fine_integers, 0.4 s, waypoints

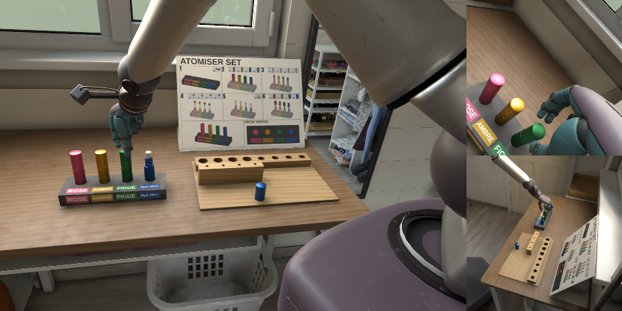R 672 217 122, 4 0 -100, 100 5 4, 34, tips 15 23 124, 24 71 125, 7 72 125, -10 40 65, -22 40 59. Camera -31 339 479, 76 -45 -47, -48 -87 7
67216,21686,12225,21461,22483,406,3388,1510,2252,12411,2387,7125,12517,664,7154,12534,-954,4036,6529,-2153,3955,5862

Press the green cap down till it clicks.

64743,21589,13093,21457,22494,397,3394,1450,2200,12407,2397,7159,12525,669,7149,12535,-961,3995,6497,-2146,3923,5929
